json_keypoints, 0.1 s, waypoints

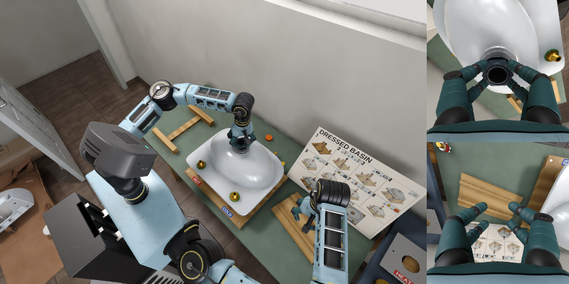R 420 -368 251, 0 0 -100, -14 99 0, 33, tips 18 -25 131, 19 25 131, -19 24 131, -19 -25 131. L 492 2 266, 1 0 -100, -85 53 0, 28, tips 19 21 130, 19 -23 131, -19 -23 131, -19 22 131. Base. Camera 82 -343 1013, 35 47 -81, 73 -68 -7
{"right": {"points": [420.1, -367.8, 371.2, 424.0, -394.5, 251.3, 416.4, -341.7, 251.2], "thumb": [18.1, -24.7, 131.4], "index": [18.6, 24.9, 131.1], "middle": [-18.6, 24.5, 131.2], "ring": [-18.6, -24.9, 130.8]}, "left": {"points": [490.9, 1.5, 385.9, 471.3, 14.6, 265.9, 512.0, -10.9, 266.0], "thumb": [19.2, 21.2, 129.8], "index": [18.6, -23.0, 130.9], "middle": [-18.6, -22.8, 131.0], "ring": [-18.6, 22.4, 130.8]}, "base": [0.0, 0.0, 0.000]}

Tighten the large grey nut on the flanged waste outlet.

{"right": {"points": [420.0, -367.5, 371.3, 424.0, -394.5, 251.4, 416.3, -341.3, 251.3], "thumb": [18.1, -24.9, 131.4], "index": [18.6, 25.1, 131.2], "middle": [-18.6, 24.8, 131.3], "ring": [-18.6, -24.6, 131.1]}, "left": {"points": [491.4, 1.5, 386.5, 472.2, 12.7, 266.4, 510.7, -10.4, 266.5], "thumb": [19.2, 22.3, 129.3], "index": [18.6, -23.5, 130.9], "middle": [-18.6, -23.3, 131.0], "ring": [-18.6, 23.4, 131.3]}}
